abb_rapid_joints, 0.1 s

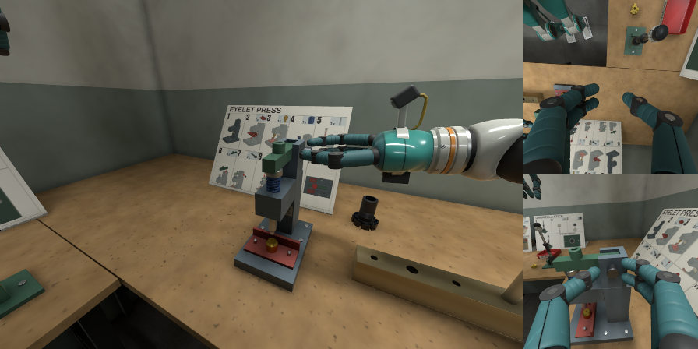R joints 54 58 -48 109 135 -17 16, 498 -14 200, 30 95 -14, 95 -30 0, 29, tips 0 -24 145, 12 23 147, -12 23 146. L joints 88 107 -43 128 118 -98 -55, 337 328 338, 1 -2 -100, 25 97 -1, 33, tips 0 25 145, 12 -24 147, -12 -25 147. Torso joints 432. Base. Head 11 23. Camera 194 18 281, 90 17 -39, 19 -98 0
T_ROB_R: MoveAbsJ [53.8,58.3,-48.5,109.4,134.8,-17.2,16.0], vmax, fine, tool0;
T_ROB_R: g_MoveTo 29.4;
T_ROB_R: Set_thumb [0.0,-23.7,145.0];
T_ROB_R: Set_index [11.5,23.0,146.7];
T_ROB_R: Set_middle [-11.5,22.6,146.1];
T_ROB_L: MoveAbsJ [88.3,106.8,-42.7,127.8,118.4,-97.6,-54.9], vmax, fine, tool0;
T_ROB_L: g_MoveTo 32.8;
T_ROB_L: Set_thumb [0.0,25.4,145.2];
T_ROB_L: Set_index [11.5,-24.2,146.5];
T_ROB_L: Set_middle [-11.5,-24.7,147.0];
Set_torso [431.8];
Set_base [0.0,0.0,0.0];
Set_head [10.9,23.0];

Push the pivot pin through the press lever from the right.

T_ROB_R: MoveAbsJ [51.1,59.2,-45.3,109.2,135.8,-20.0,14.6], vmax, fine, tool0;
T_ROB_R: g_MoveTo 29.7;
T_ROB_R: Set_thumb [0.0,-23.5,145.0];
T_ROB_R: Set_index [11.5,22.7,146.8];
T_ROB_R: Set_middle [-11.5,23.4,145.9];
T_ROB_L: g_MoveTo 32.9;
T_ROB_L: Set_thumb [0.0,25.8,145.1];
T_ROB_L: Set_index [11.5,-23.7,146.4];
T_ROB_L: Set_middle [-11.5,-24.8,147.0];
Set_base [0.0,-0.2,0.0];
